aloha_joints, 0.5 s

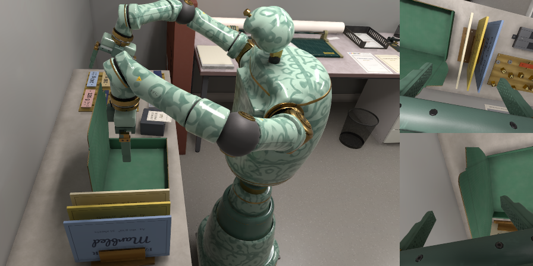R joints 121 23 -98 77 125 -100 -7, 593 -120 1248, 39 2 -92, -92 -3 -39, 110. L joints 131 40 -110 82 157 -120 80, 504 262 1250, 0 0 -100, 0 100 0, 110. Torso joints 385. Base. Camera 436 915 1823, -14 -76 -63, -99 11 9
[2.280, 0.695, -1.923, 1.428, 2.739, -2.099, 1.396, 1.00, 2.107, 0.401, -1.712, 1.343, 2.187, -1.743, -0.127, 1.00, 0.385, 0.000, 0.000, 0.000]

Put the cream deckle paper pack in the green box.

[2.280, 0.695, -1.923, 1.428, 2.739, -2.099, 1.396, 1.00, 2.112, 0.389, -1.725, 1.320, 2.248, -1.776, -0.095, 1.00, 0.385, 0.000, 0.000, 0.000]
